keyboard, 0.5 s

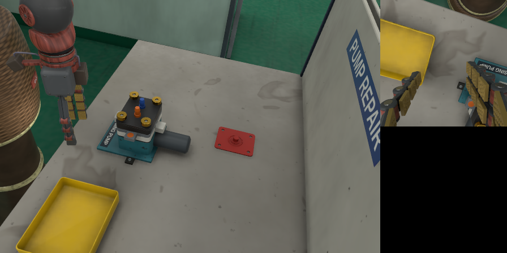R -218 528 506, -1 100 0, -11 0 99, 72. Camera 737, 7 71 70, 100 -10 0

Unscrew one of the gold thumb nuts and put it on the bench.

> d64 f4 w90 e1 x38
